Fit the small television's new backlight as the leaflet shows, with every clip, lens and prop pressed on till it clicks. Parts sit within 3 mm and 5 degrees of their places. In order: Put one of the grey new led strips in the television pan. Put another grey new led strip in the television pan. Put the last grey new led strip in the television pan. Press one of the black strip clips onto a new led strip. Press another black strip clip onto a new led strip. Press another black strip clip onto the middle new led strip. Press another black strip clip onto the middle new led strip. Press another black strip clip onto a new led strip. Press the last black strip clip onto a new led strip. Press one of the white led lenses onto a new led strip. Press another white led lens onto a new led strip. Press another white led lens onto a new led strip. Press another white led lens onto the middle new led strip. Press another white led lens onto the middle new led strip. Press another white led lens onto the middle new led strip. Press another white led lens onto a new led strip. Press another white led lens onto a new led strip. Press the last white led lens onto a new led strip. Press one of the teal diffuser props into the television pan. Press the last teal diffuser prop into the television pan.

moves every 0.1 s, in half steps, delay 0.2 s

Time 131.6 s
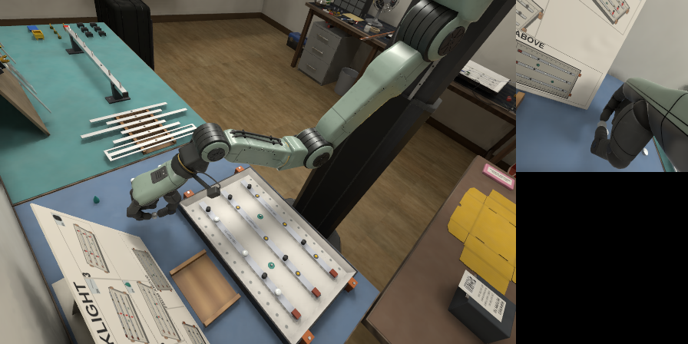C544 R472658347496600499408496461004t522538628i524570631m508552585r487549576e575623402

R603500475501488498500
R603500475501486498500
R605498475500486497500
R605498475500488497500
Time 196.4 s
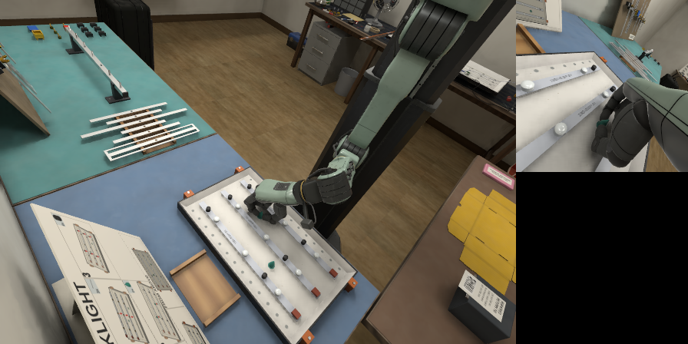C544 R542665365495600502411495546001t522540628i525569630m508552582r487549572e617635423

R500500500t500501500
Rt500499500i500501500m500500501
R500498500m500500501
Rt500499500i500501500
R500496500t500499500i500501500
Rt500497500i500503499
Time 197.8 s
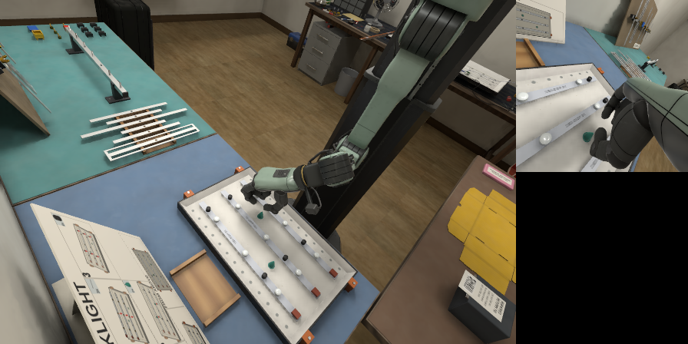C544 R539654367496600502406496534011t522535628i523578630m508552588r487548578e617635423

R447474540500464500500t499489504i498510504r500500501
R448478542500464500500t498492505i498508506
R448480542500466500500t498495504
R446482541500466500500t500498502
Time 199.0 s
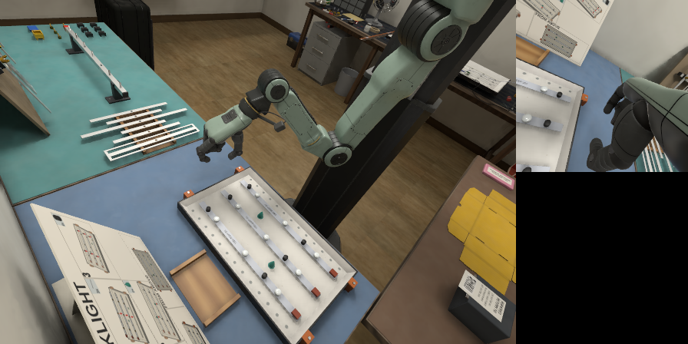C544 R504641394499600500411499455034t521519635i521593636m508552589r487548580e600634422

R463488529
R482494516
hold
R500500500
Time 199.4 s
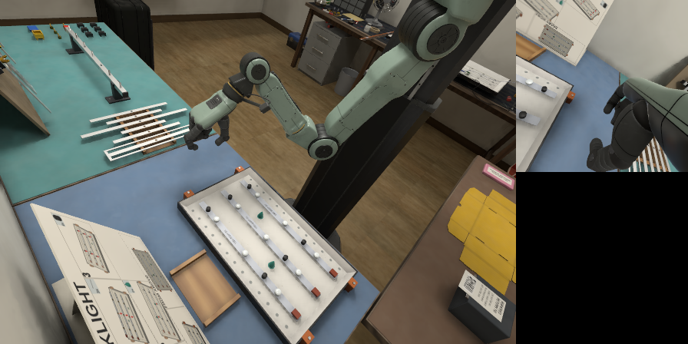C544 R494638402499600500416499446034t521519635i521593636m508552589r487548580e588631424

hold
hold
hold
hold
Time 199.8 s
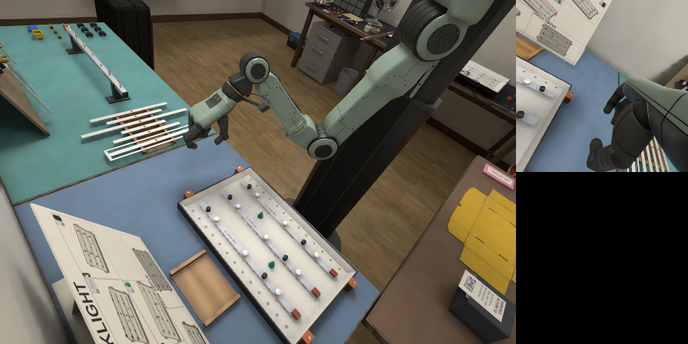C544 R494638402499600500415499447034t521519635i521593636m508552589r487548580e587631424

hold
hold
hold
hold
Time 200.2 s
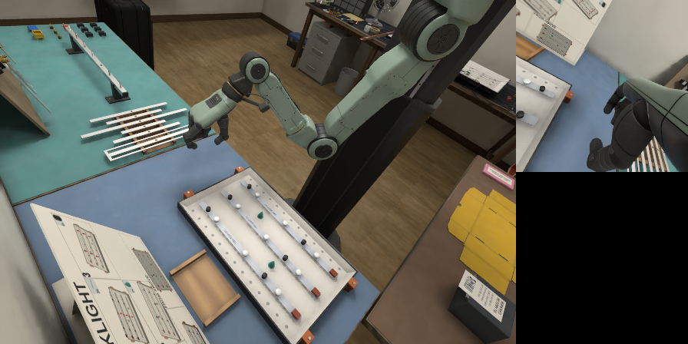C544 R494638402499600500415499447034t521519635i521593636m508552589r487548580e587631424

hold
hold
hold
hold
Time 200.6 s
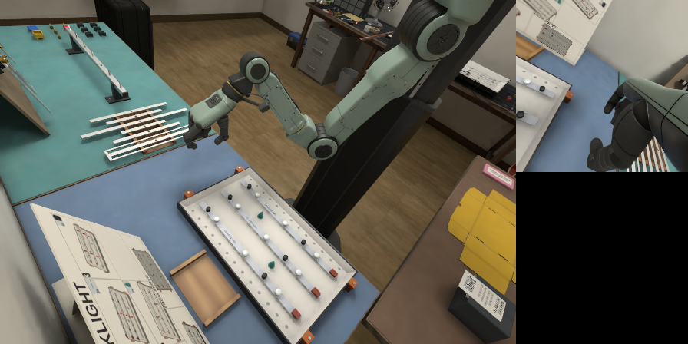C544 R494638402499600500415499447034t521519635i521593636m508552589r487548580e587631424

done
